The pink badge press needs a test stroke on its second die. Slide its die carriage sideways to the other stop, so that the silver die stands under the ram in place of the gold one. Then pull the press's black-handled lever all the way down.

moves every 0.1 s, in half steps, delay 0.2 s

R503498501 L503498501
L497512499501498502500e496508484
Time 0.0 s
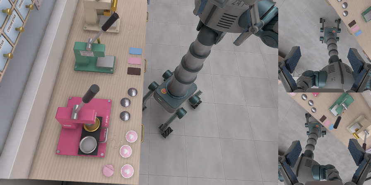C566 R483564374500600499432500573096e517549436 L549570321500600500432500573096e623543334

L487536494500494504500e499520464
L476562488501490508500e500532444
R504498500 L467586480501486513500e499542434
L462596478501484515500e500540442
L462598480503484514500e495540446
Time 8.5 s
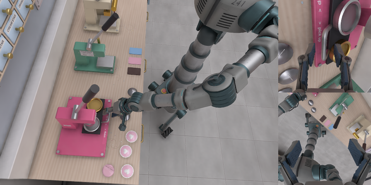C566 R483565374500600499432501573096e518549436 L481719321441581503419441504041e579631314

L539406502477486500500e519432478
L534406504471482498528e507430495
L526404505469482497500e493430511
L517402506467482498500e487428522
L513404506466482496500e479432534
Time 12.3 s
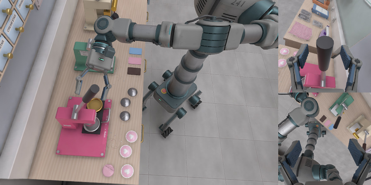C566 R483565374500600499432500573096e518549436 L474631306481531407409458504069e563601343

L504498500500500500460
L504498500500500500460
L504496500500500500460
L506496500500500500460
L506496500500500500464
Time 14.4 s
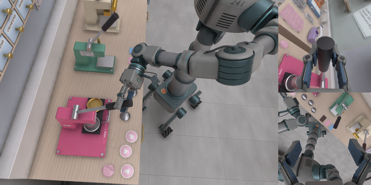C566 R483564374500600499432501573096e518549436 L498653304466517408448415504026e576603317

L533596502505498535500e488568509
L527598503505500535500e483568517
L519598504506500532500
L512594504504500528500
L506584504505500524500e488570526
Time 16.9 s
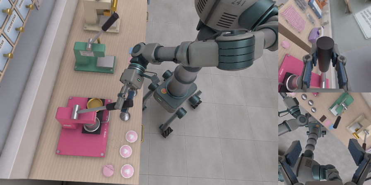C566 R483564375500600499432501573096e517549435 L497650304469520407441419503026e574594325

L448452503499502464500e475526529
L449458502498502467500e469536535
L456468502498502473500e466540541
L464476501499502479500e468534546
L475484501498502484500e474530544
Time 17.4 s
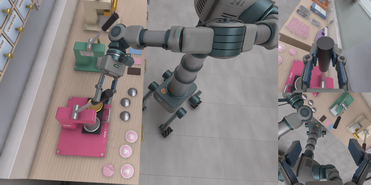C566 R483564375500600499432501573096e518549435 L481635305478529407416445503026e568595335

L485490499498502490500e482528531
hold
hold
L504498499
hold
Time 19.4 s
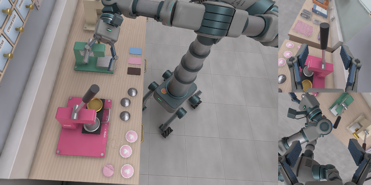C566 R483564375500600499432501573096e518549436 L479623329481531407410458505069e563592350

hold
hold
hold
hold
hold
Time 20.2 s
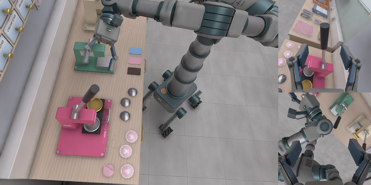C566 R483564374500600499432500573096e518549436 L479624329481531407409458505069e563592350

done
